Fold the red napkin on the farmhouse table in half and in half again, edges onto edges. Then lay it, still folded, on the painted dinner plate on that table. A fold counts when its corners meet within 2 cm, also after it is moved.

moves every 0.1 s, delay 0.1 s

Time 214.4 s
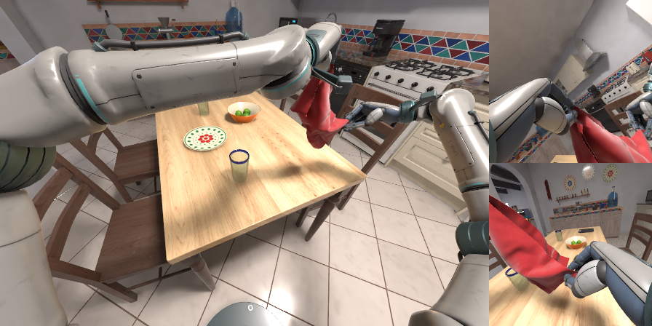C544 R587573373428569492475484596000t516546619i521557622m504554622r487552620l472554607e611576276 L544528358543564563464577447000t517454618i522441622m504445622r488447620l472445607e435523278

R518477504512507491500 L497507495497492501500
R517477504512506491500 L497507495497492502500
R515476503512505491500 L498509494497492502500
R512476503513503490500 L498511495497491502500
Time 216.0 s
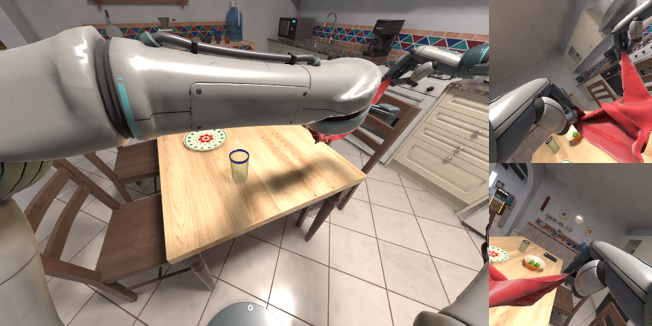C544 R602543379463581545469443576000t515546619i521557622m504554622r487552620l472554607e612568272 L541543353514576563484564425000t517454618i522441622m504445622r488447620l472445607e450516269

hold
hold
hold
hold
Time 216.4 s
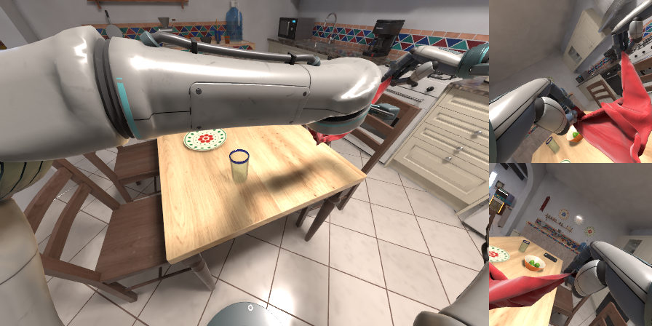C544 R602543378463581545469443576000t515546619i521557622m504554622r487552620l472554607e612568272 L541543353514576563484564425000t517454618i522441622m504445622r488447620l472445607e450516269

hold
hold
hold
hold
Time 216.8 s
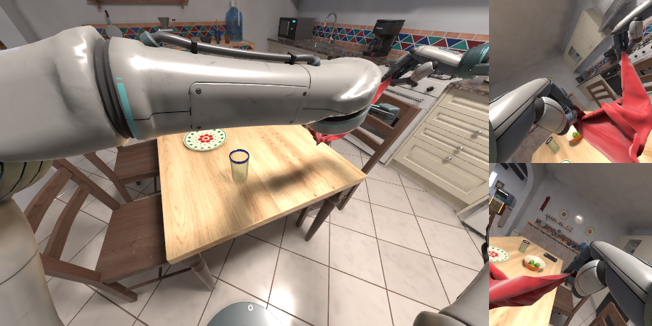C544 R602543378463581545469443576000t515546619i521557622m504554622r487552620l472554607e612568272 L541543353514576563484564425000t517454618i522441622m504445622r488447620l472445607e450516269

hold
hold
hold
hold
